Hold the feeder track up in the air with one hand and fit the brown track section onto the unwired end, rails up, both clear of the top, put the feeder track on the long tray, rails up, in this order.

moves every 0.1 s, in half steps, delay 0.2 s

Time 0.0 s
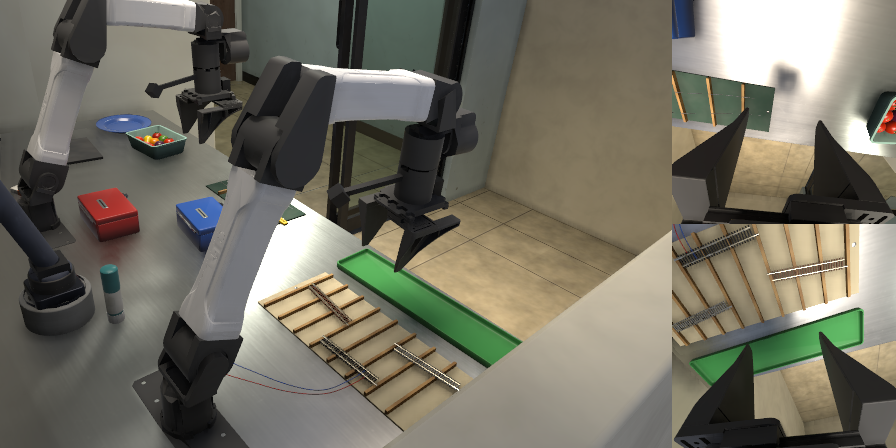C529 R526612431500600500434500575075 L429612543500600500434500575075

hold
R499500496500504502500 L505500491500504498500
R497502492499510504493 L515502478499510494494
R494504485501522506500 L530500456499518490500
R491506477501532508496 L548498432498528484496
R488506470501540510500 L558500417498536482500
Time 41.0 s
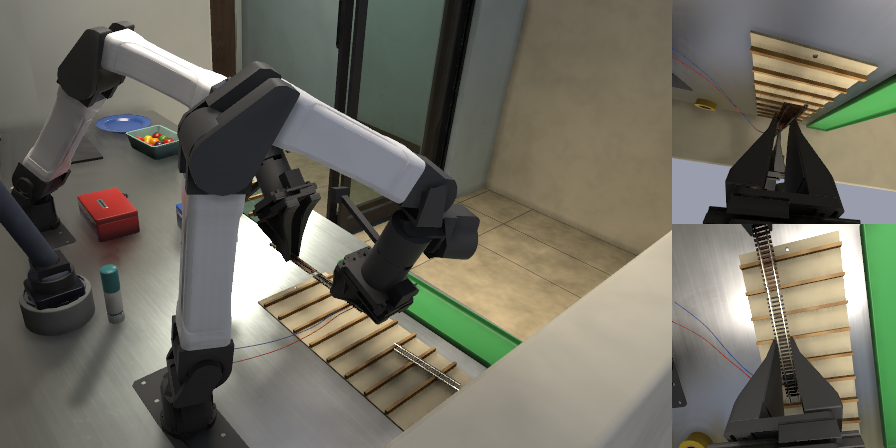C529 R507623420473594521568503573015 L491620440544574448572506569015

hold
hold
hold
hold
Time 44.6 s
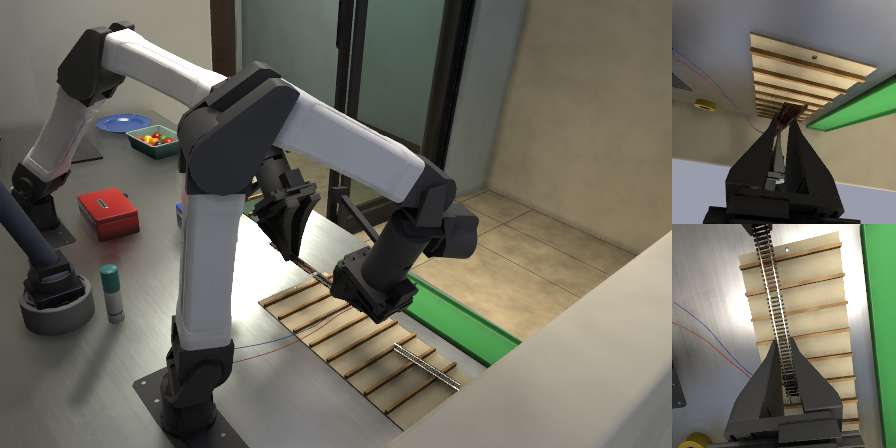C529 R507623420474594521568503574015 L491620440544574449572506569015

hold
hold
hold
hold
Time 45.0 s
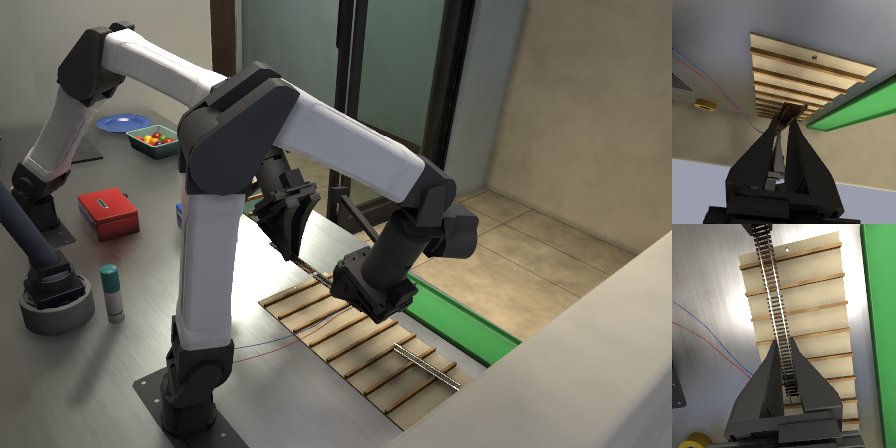C529 R507623420474594521568503574015 L491620440544574449572506569015

hold
hold
hold
hold
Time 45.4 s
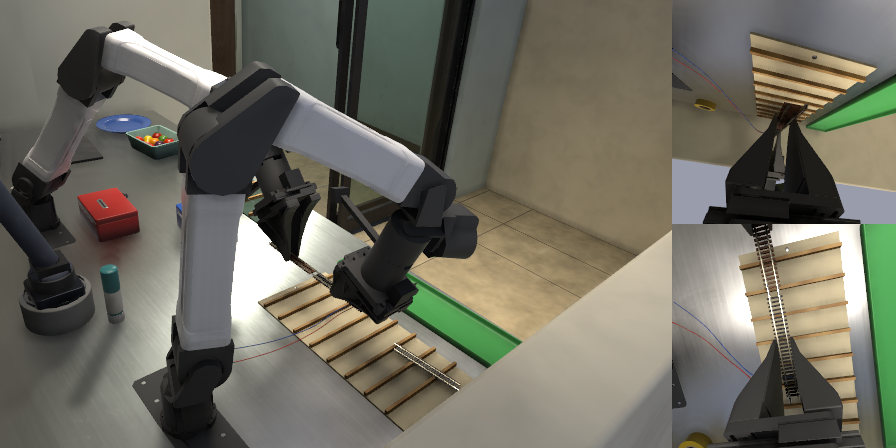C529 R507623420474594521568503574015 L491620440544574449572506569015

hold
hold
hold
hold
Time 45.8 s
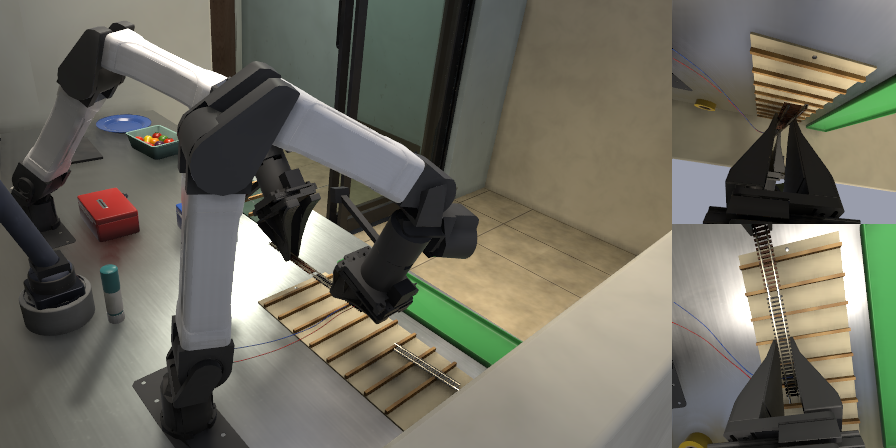C529 R507623420474594521568503574015 L491620440544574449572506569015

R495496505
hold
hold
hold
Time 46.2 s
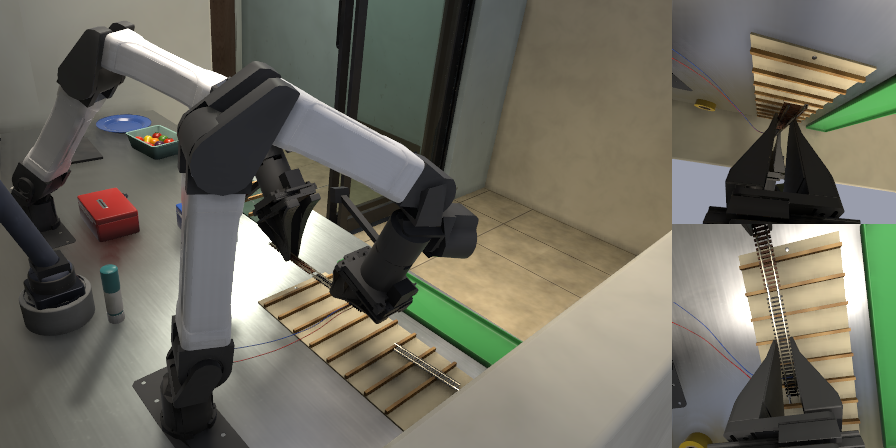C529 R507623420474594521568503573015 L491620440543574449572506569015

hold
hold
hold
hold
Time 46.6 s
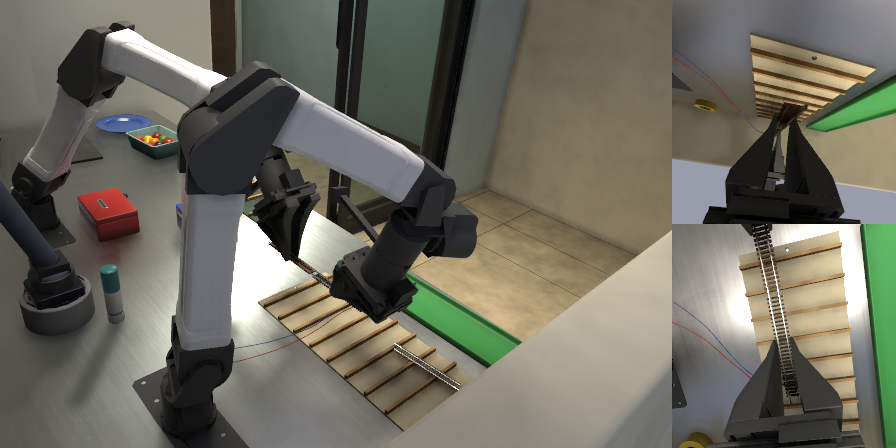C529 R507623420474594521568503573015 L491620440543574449572506569015

hold
hold
hold
hold
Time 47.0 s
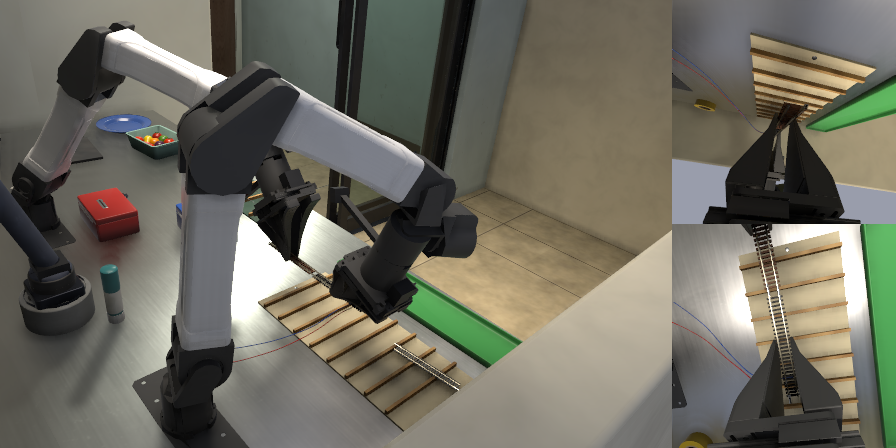C529 R507623420474594521568503573015 L491620440543574449572506569015

hold
hold
hold
hold
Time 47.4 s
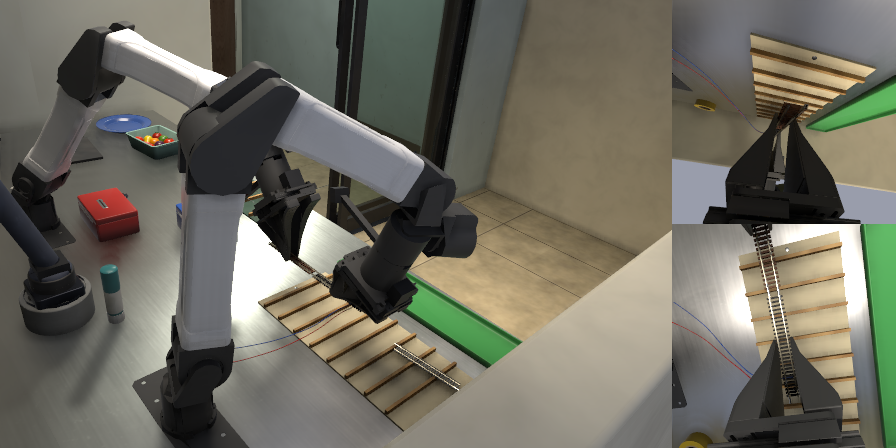C529 R507623420474594521568503573015 L491620440543574449572506569015

hold
hold
hold
hold
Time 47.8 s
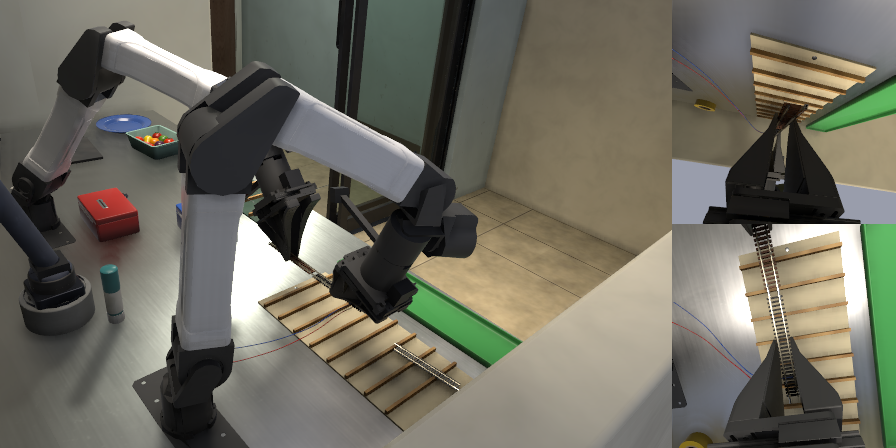C529 R507623420474594521568503573015 L491620440543574449572506569015

hold
hold
hold
hold
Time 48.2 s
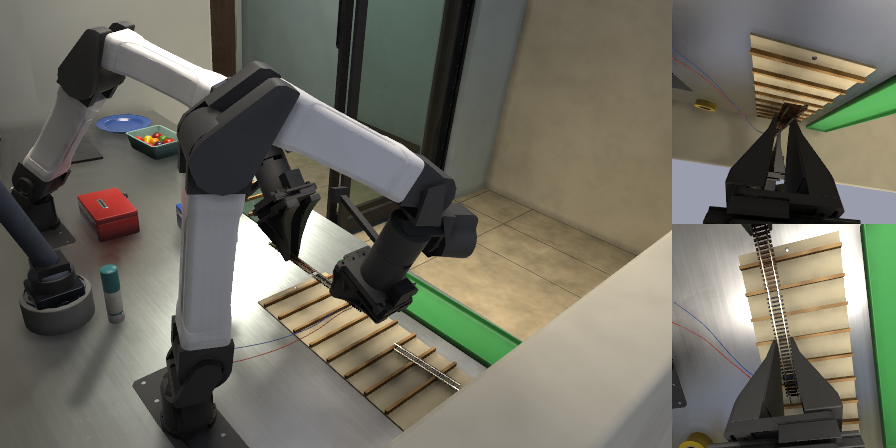C529 R507623420474594521568503573015 L491620440543574449572506569015

hold
hold
hold
hold
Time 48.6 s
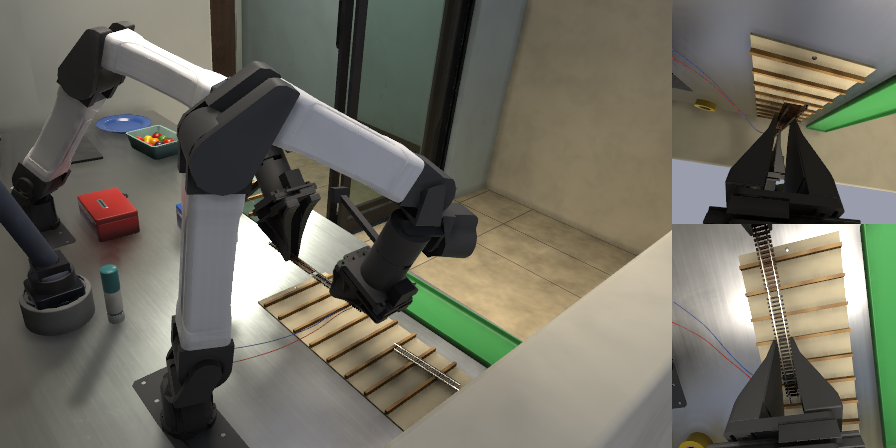C529 R507623420474594521568503573015 L491620440543574449572506569015

hold
hold
hold
hold
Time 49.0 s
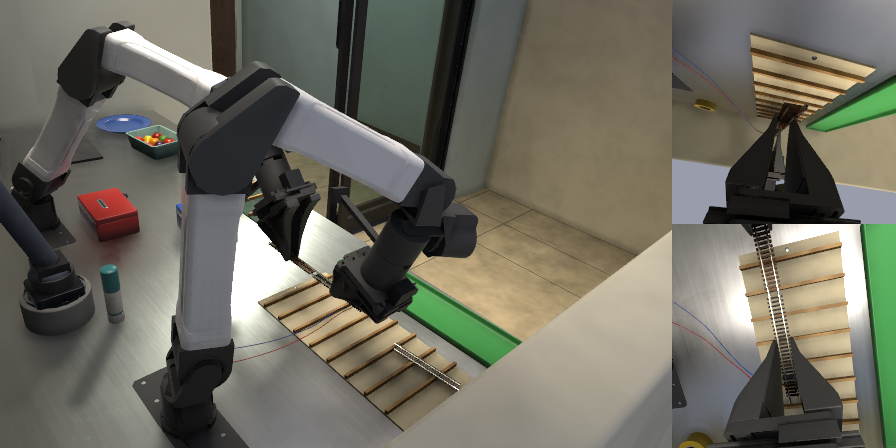C529 R507623420474594521568503573015 L491620440543574449572506569015

hold
hold
hold
hold
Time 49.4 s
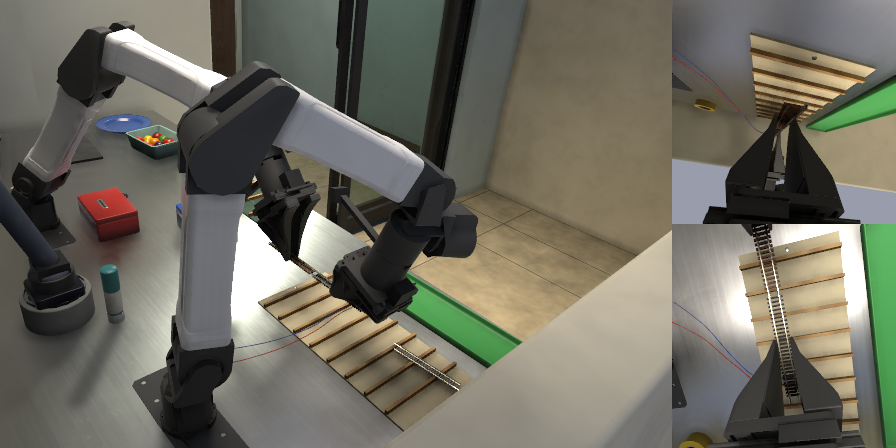C529 R507623420474594521568503573015 L491620440543574449572506569015

hold
hold
R495496505
hold
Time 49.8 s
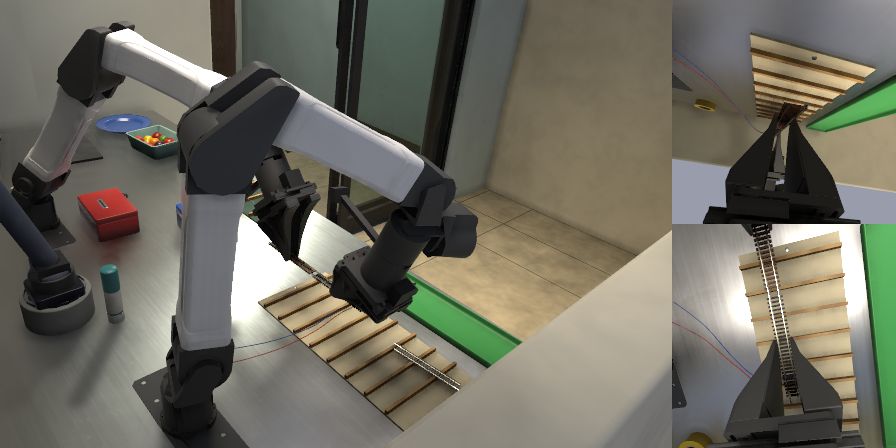C529 R507623420474594521568503573015 L491620440543574449572506569015

R493496505
hold
hold
hold
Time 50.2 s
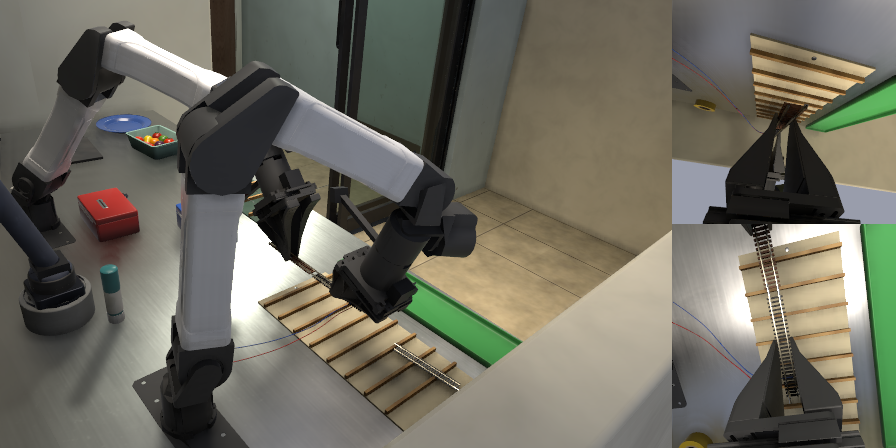C529 R507623420474594521568503573015 L491620440543574449572506569015

hold
hold
hold
hold
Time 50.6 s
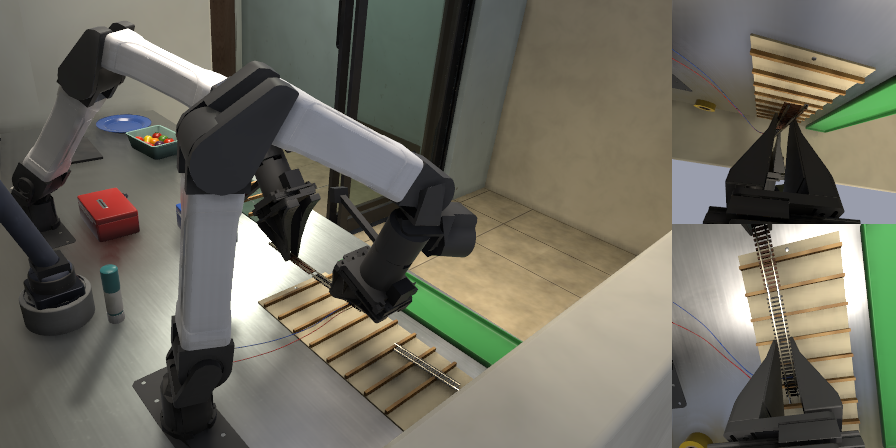C529 R507623420474594520568503573015 L491620440543574449572506569015

hold
hold
hold
hold
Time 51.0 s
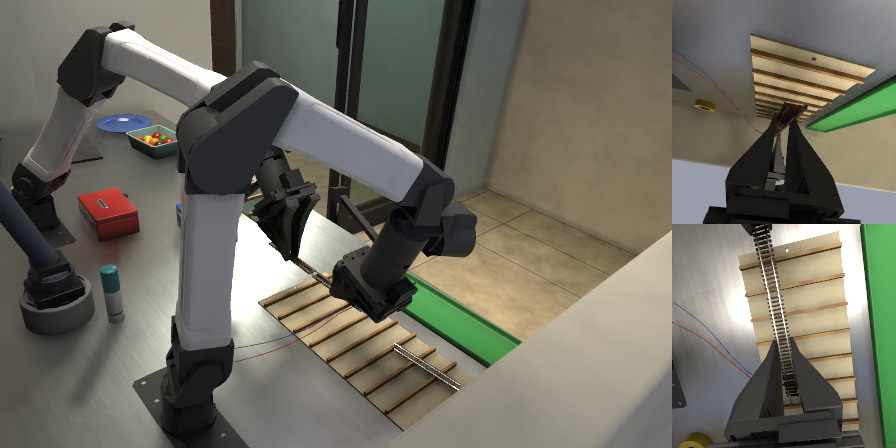C529 R507623420474594520568503573015 L491620440543574449572506569015

hold
hold
hold
hold
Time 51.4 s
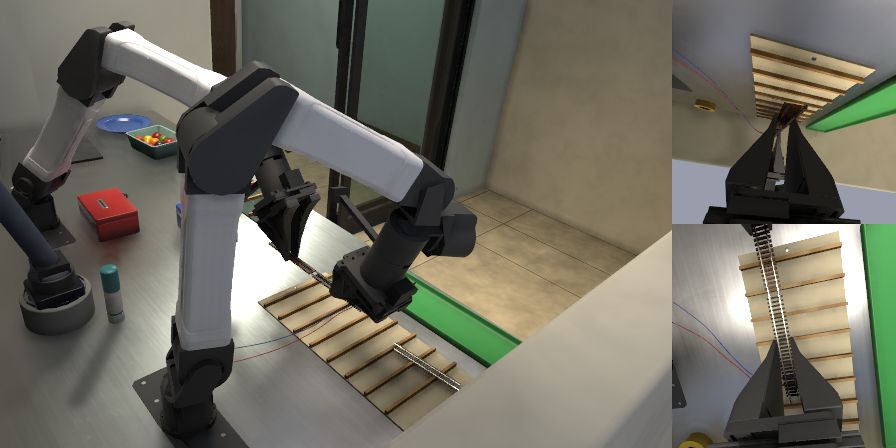C529 R507623420474594520568503573015 L491620440543574449572506569015

hold
hold
hold
hold
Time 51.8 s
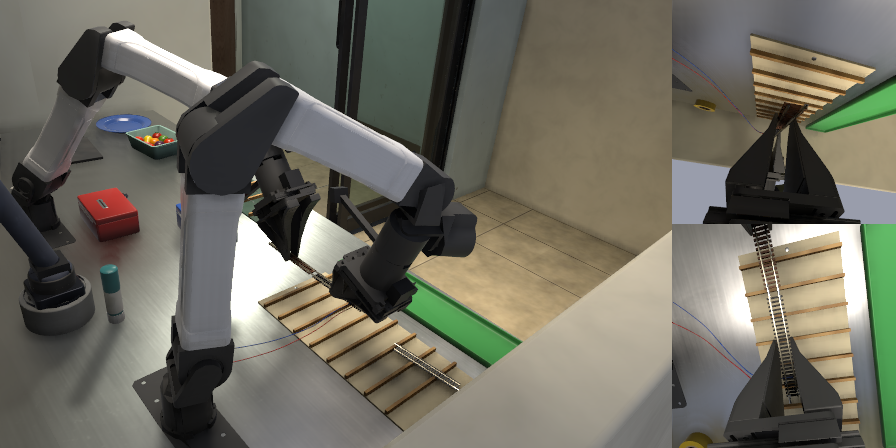C529 R507623420474594520568503573015 L491620440543574449572506569015

hold
hold
hold
hold
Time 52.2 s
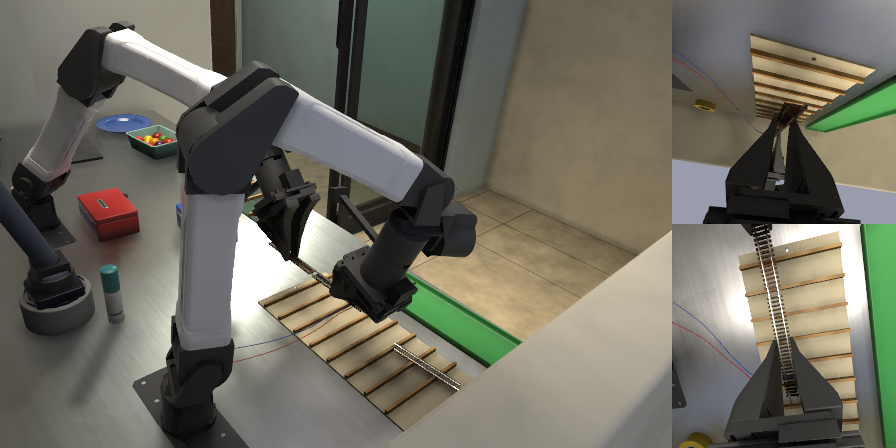C529 R507623420474594520568503573015 L491620440543574449572506569015

hold
hold
hold
hold
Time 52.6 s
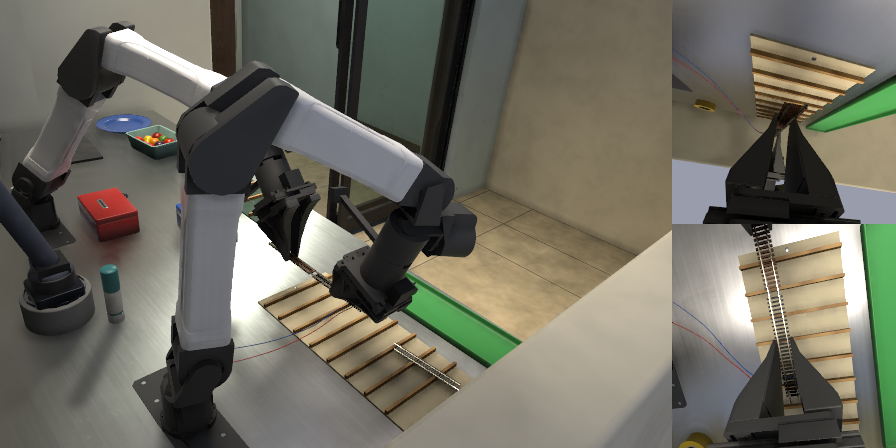C529 R507623420474594520568503573015 L491620440543574449572506569015

hold
hold
hold
hold
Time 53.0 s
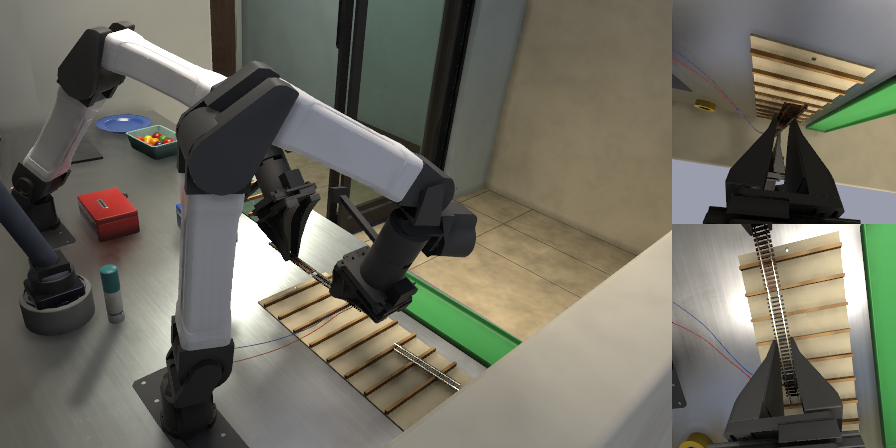C529 R507623420474594520568503573015 L491620440543574449572506569015

hold
hold
hold
hold
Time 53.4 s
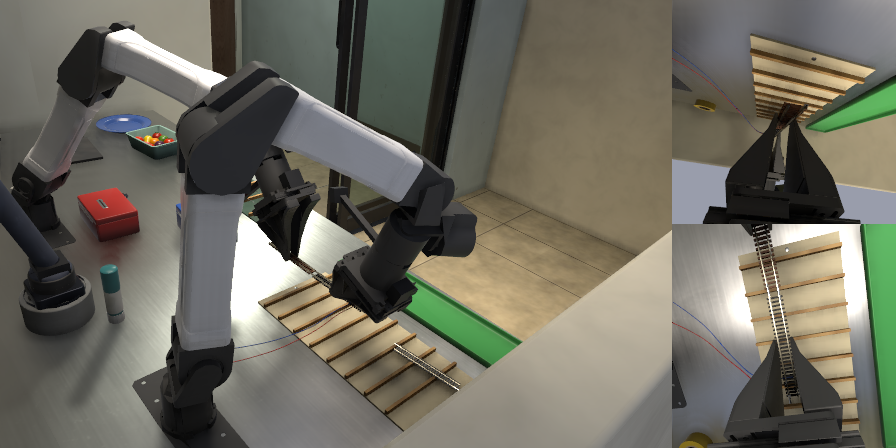C529 R507623420474594520568503573015 L491620440543574449572506569015

hold
hold
hold
hold
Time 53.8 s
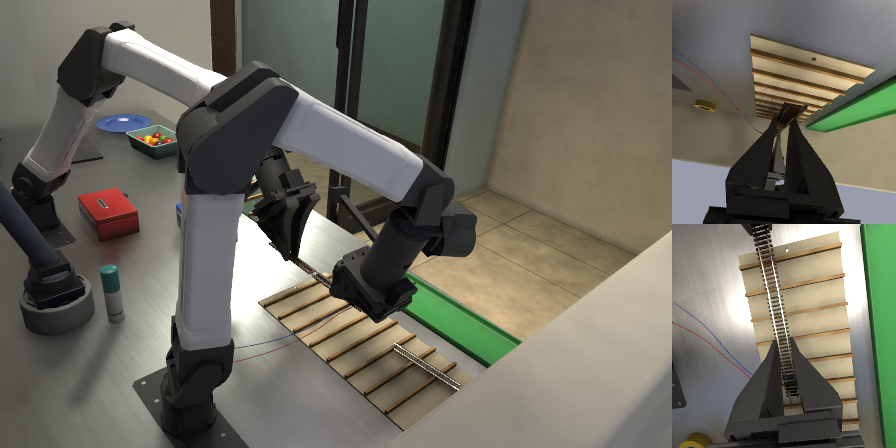C529 R507623420474594520568503573015 L491620440543574449572506569015

hold
R493496505
hold
hold
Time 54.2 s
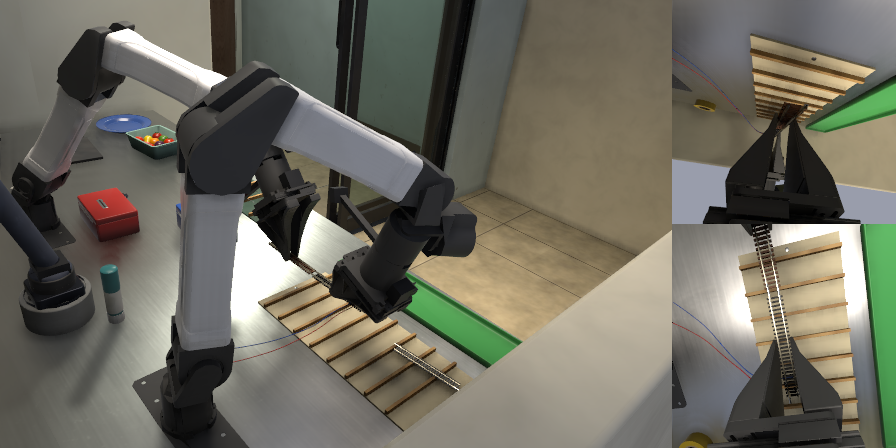C529 R507623420474594520568503573015 L491620440543574449572506569015

R495496505
hold
hold
hold
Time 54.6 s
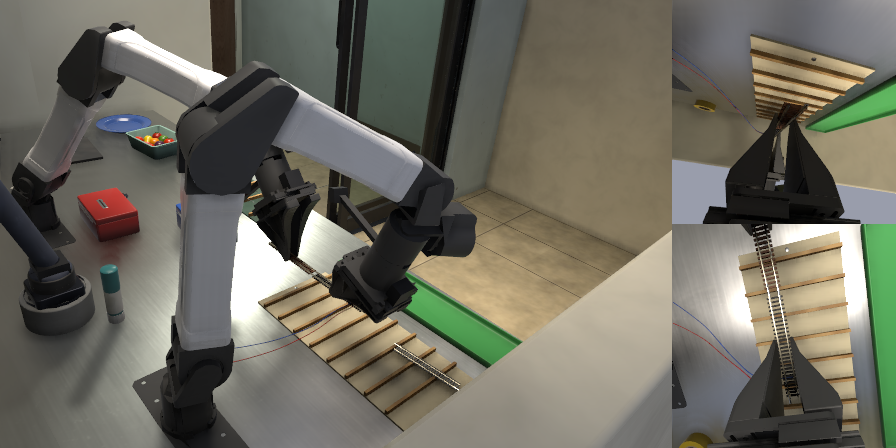C529 R507623420474594520568503573015 L491620440543574449572506569015

hold
hold
hold
hold
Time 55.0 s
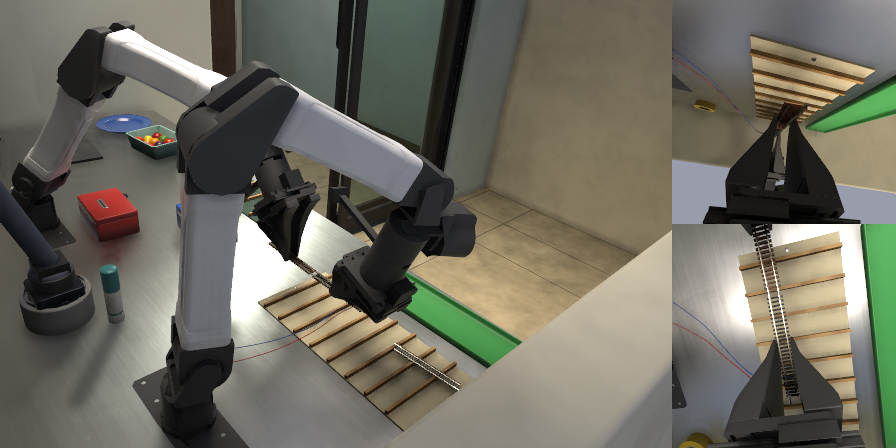C529 R507623420474594520568503573015 L491620440543574449572506569015

hold
hold
hold
hold
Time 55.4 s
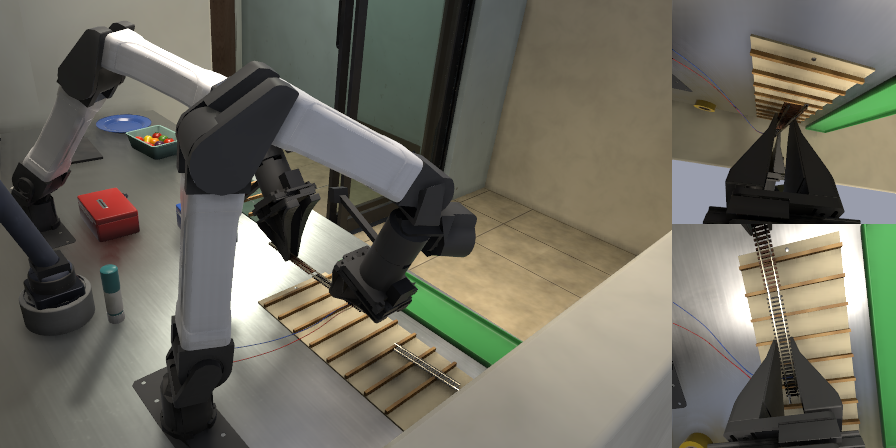C529 R507623420474594520568503573015 L491620440543574449572506569015

hold
hold
hold
hold
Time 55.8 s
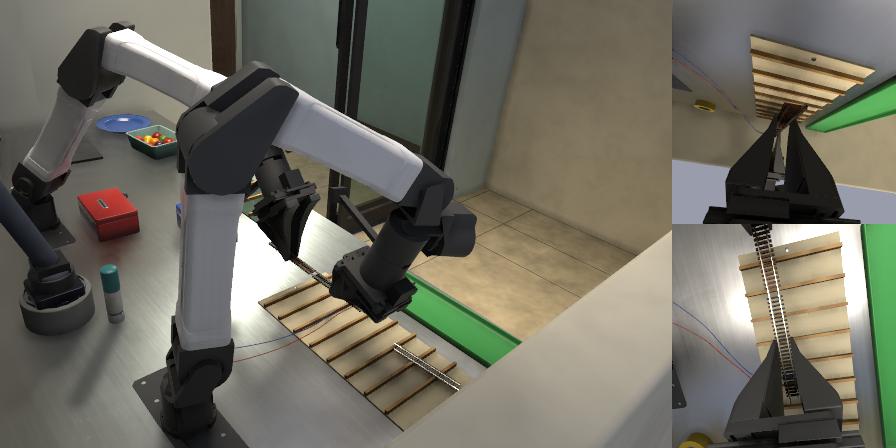C529 R507623420474594520568503573015 L491620440543574449572506569015

R493496507
R493494507
L507494493496502497500
L507494493
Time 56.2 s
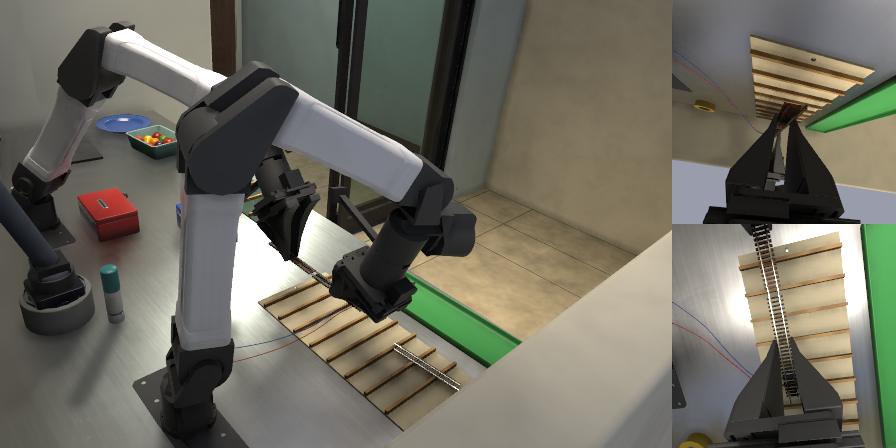C529 R507623420474594520568503573015 L491620441543574449572506570015

hold
hold
hold
hold
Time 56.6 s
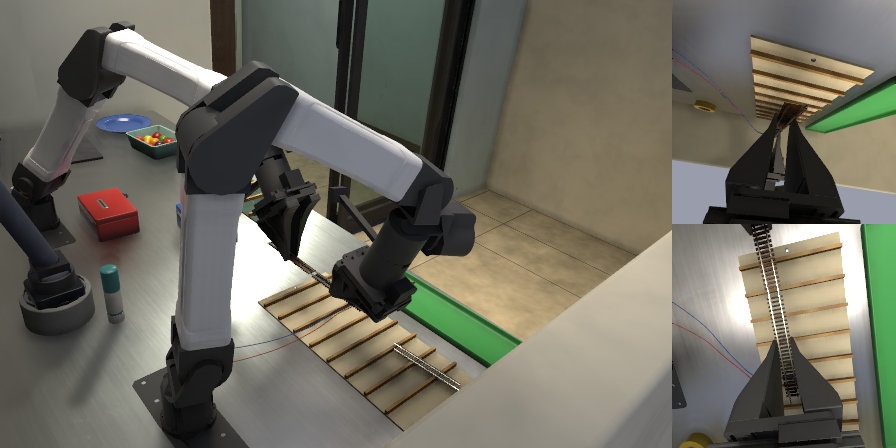C529 R507623420474594520568503574015 L491620441543575449572506570015

hold
hold
hold
hold
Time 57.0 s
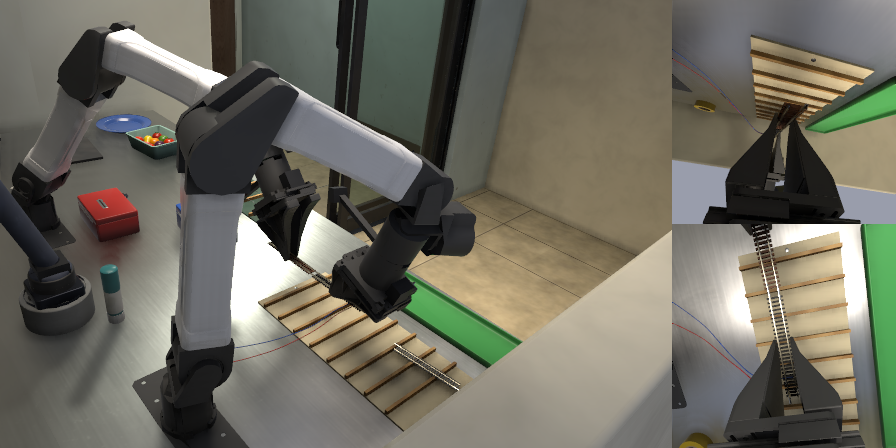C529 R507623420474594520568503573015 L491620441543575449572506570015

hold
hold
hold
hold
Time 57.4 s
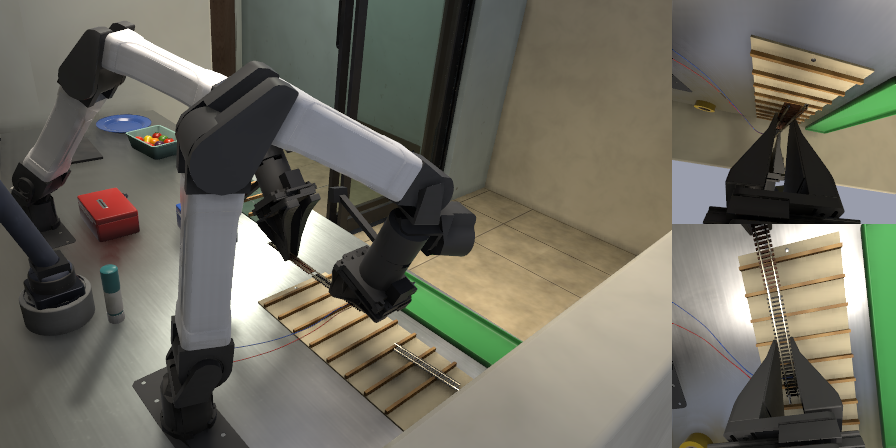C529 R507623420474594520568503573015 L491620441543575449572506570015

hold
hold
hold
hold
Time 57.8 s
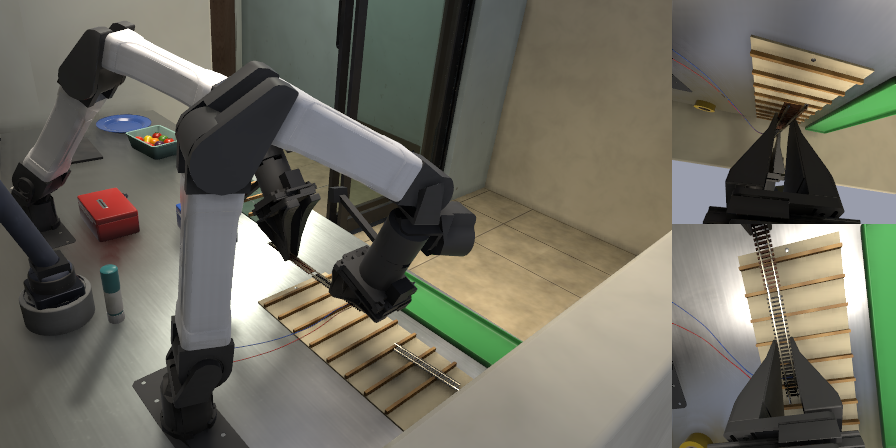C529 R507623420474594520568503573015 L491620441543575449572506570015

hold
hold
hold
hold
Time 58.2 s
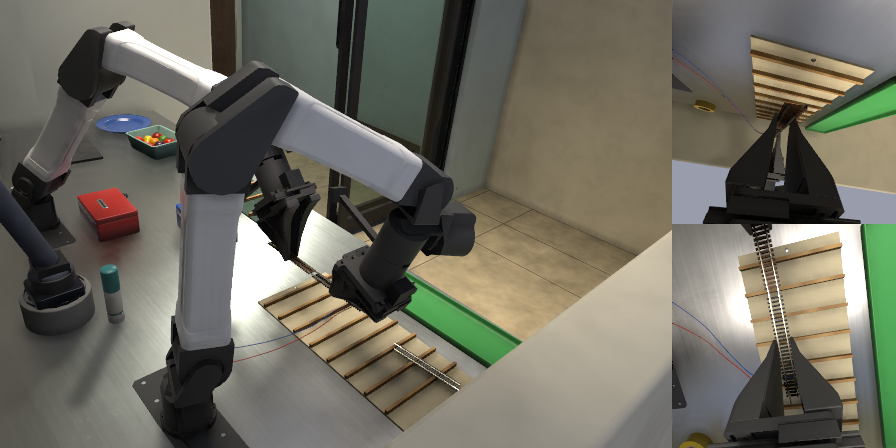C529 R507623420474594520568503573015 L491620441543575449572506570015

hold
hold
hold
hold
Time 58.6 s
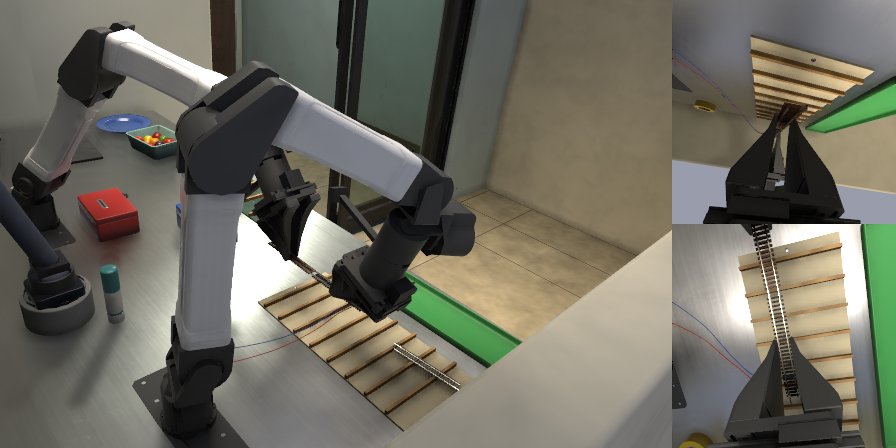C529 R507623420474594520568503573015 L491620441543575449572506570015

hold
hold
hold
hold
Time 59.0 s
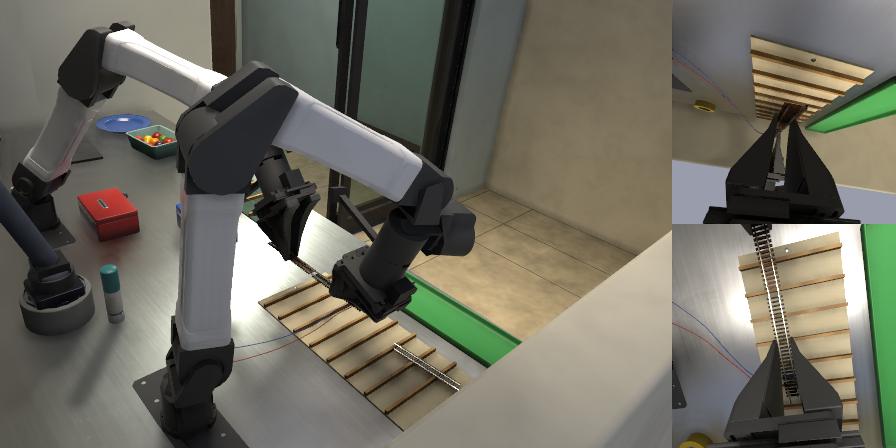C529 R507623420474594520568503573015 L491620441543575449572506570015

hold
hold
hold
hold
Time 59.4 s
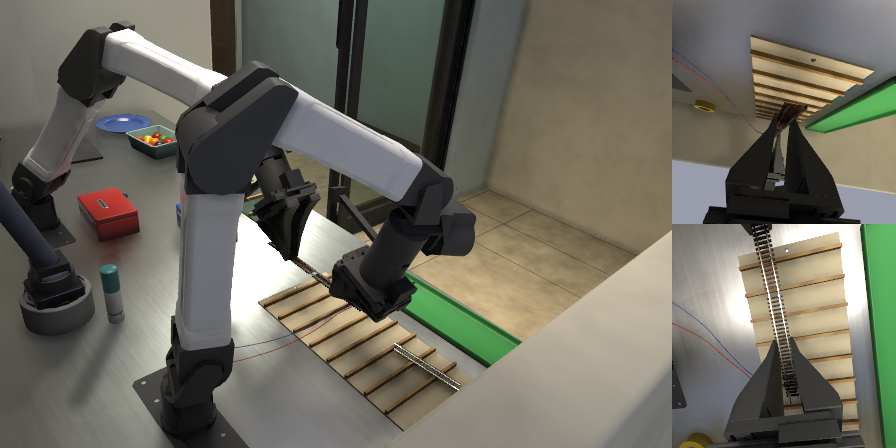C529 R507623420474594520568503573015 L491620441543575449572506570015

hold
hold
hold
hold
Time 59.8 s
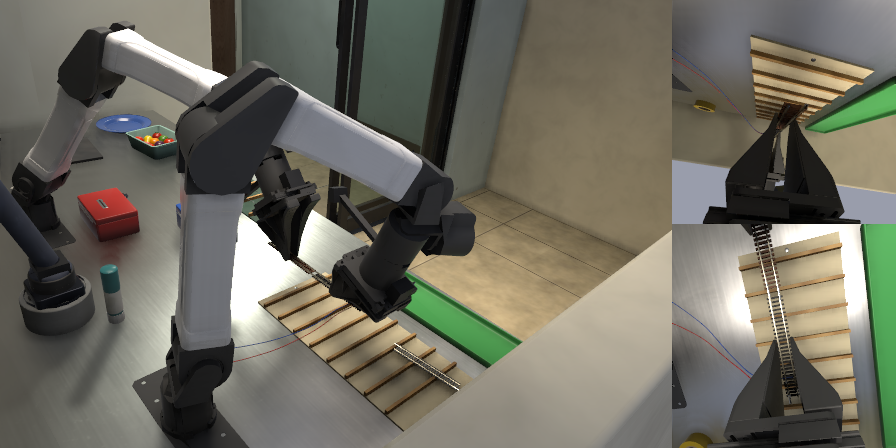C529 R507623420474594520568503573015 L491620441543575449572506570015

hold
hold
hold
hold
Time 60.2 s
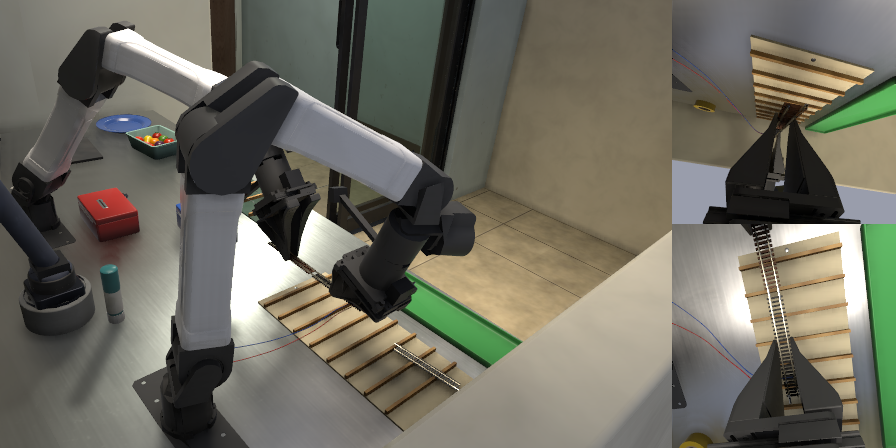C529 R507623420474594520568503573015 L491620441543575449572506570015

hold
hold
hold
hold
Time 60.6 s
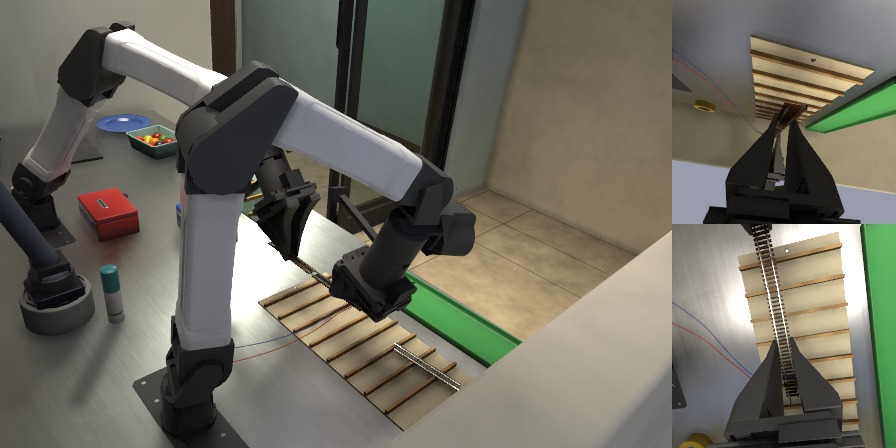C529 R507623420474594520568503573015 L491620441543575449572506570015

hold
hold
hold
hold
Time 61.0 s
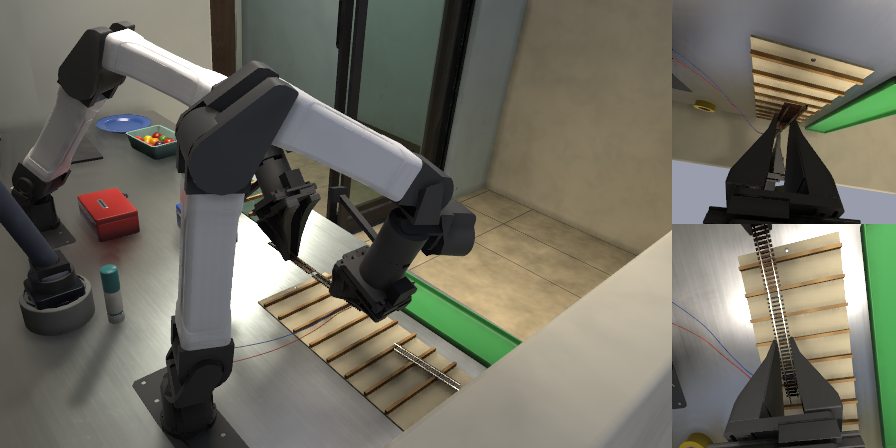C529 R507623420474594520568503573015 L491620441543575449572506570015

hold
hold
hold
hold
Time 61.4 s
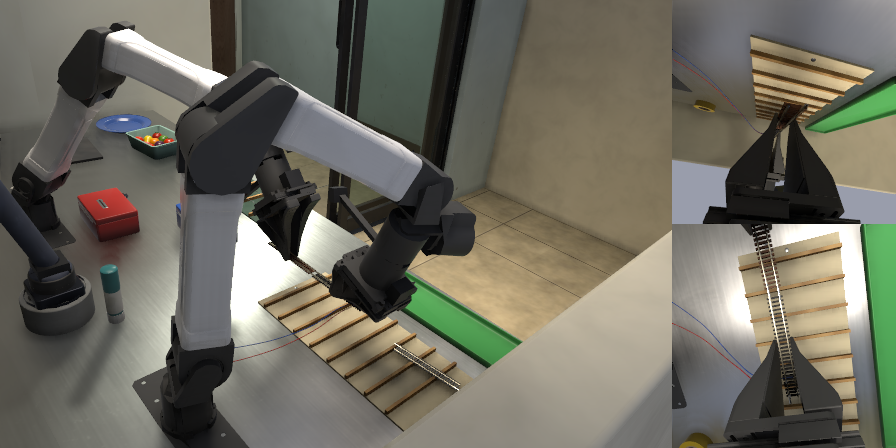C529 R507623420474594520568503573015 L491620441543575449572506570015

hold
hold
R491494507
hold
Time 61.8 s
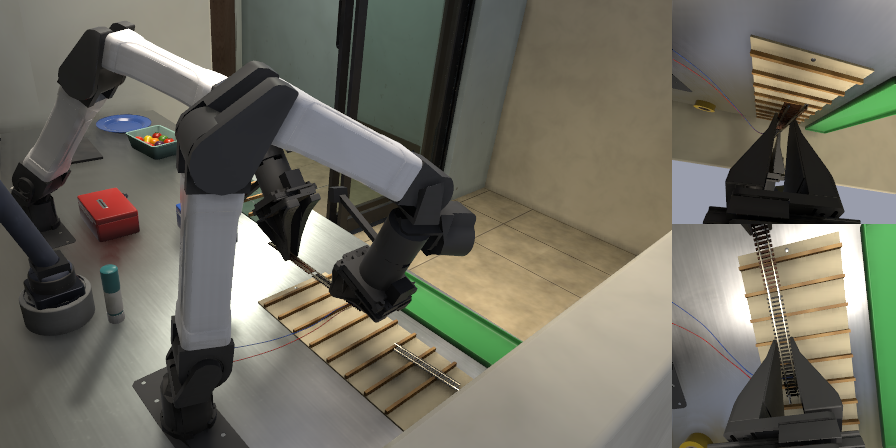C529 R507623420474594520568503573015 L491620441543575449572506570015

hold
hold
hold
hold
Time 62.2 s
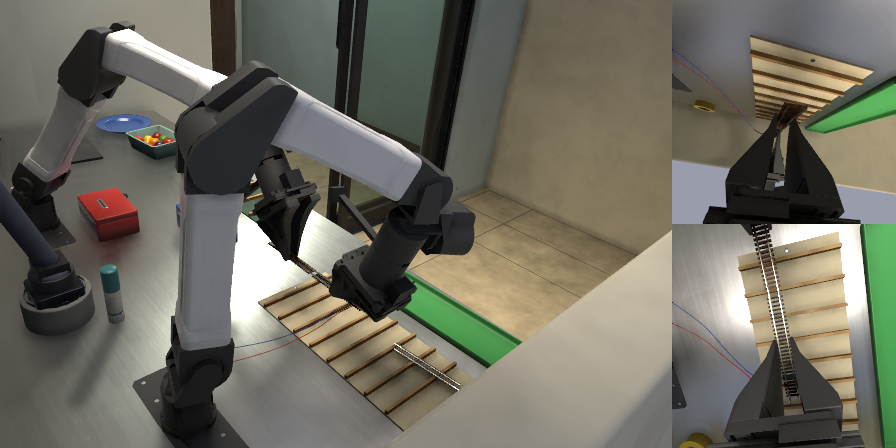C529 R507623421474595520568503573015 L491620441543575449572506570015

hold
hold
hold
hold
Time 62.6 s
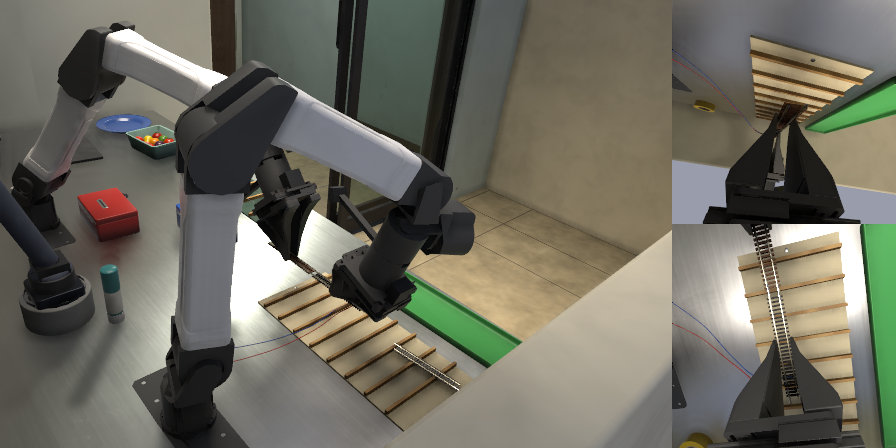C529 R507623421474595520568503573015 L491620441543575449572506570015

hold
hold
hold
hold
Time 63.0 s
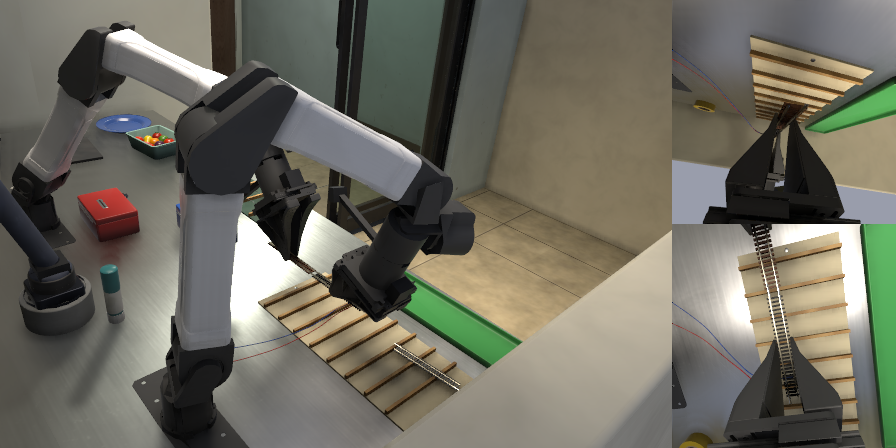C529 R507623421474595520568503573015 L491620441543575449572506570015

hold
hold
hold
hold
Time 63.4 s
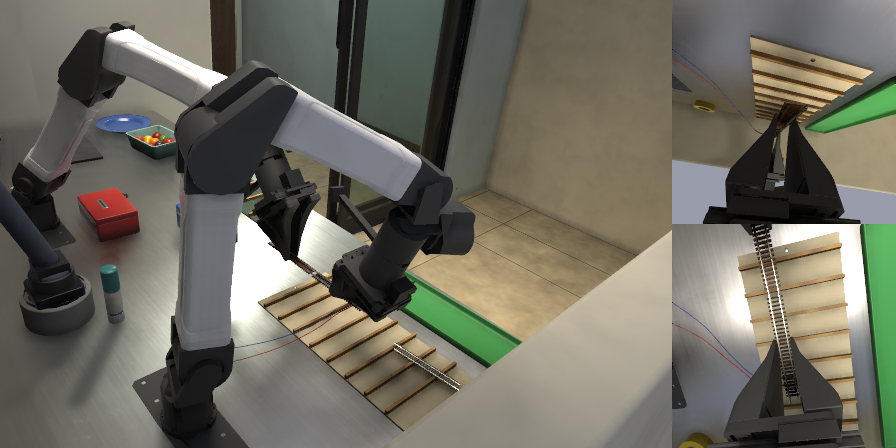C529 R507623421474595520568503573015 L491620441543575449572506570015

hold
hold
R491496507
hold
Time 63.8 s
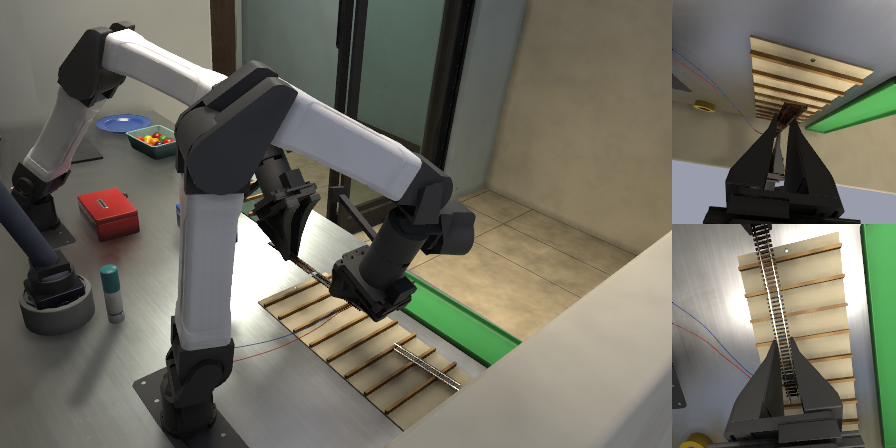C529 R507623421474595520568503573015 L491620441543575449572506570015

hold
hold
hold
hold
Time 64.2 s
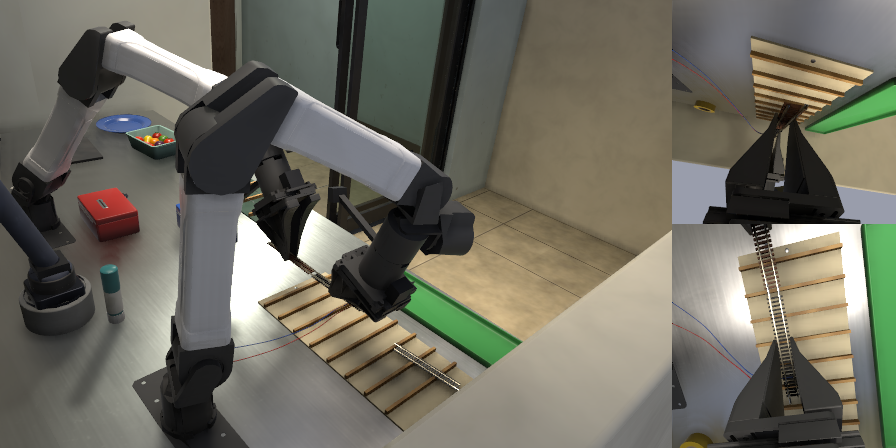C529 R507623421474595520568503573015 L491620441543575449572507570015

hold
hold
hold
hold
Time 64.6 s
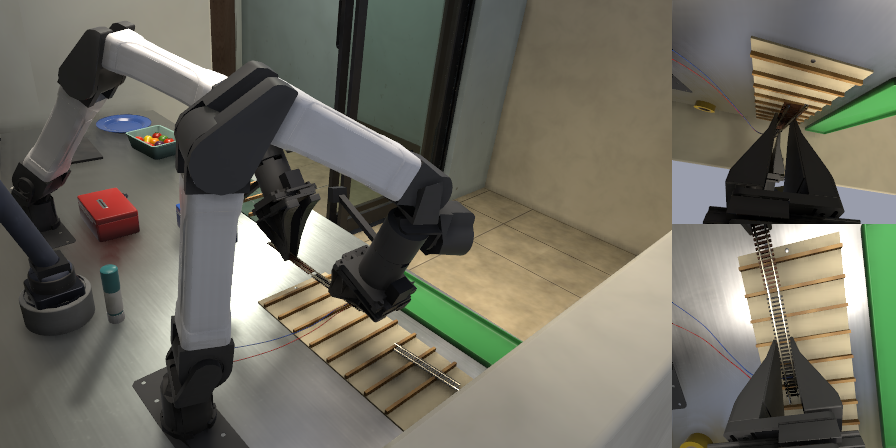C529 R507623421474595520568503573015 L491620441543575449572507570015

hold
hold
hold
hold
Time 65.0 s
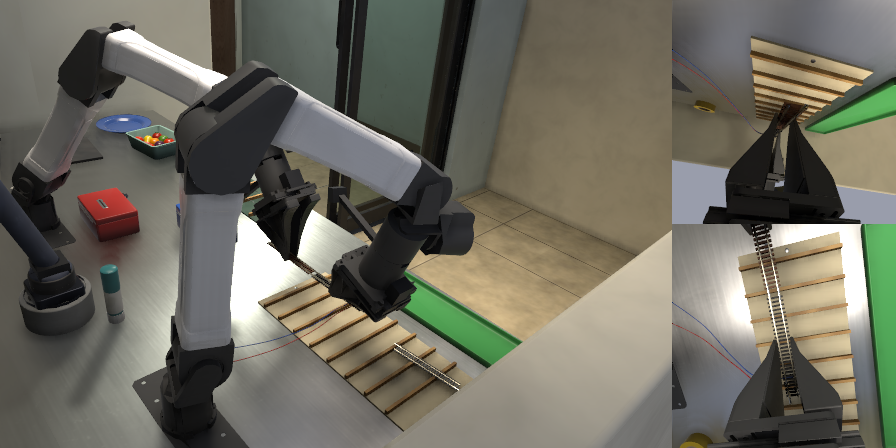C529 R507623421474595520568503573015 L491620441543575449572507570015

hold
hold
hold
hold
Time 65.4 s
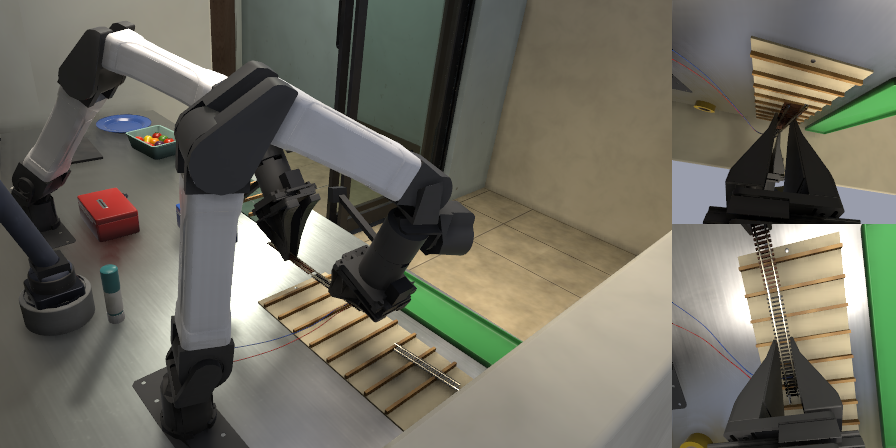C529 R507623421474595520568503573015 L491620441543575449572507570015

hold
hold
hold
hold
